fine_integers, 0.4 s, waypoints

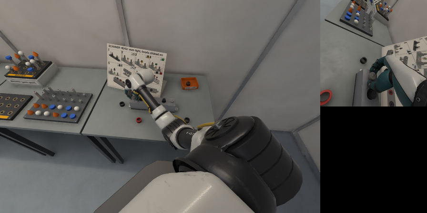R 569 -286 912, -1 -1 -100, 95 31 -1, 28, tips 15 25 125, 24 68 125, 6 68 125, -10 41 64, -22 39 59. Base. Head -41 53. Camera 48 -53 1539, 45 -40 -80, -66 -75 0
56928,-28586,91237,18501,25356,-222,2822,1501,2482,12462,2387,6800,12537,609,6808,12521,-1026,4100,6408,-2180,3933,5855,0,0,0,-7192,9207

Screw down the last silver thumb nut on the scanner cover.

56966,-28597,91284,7913,30478,-82,2824,1517,2491,12464,2387,6806,12535,605,6758,12524,-1026,4004,6570,-2152,3935,5862,-16,11,-1,-7187,9204
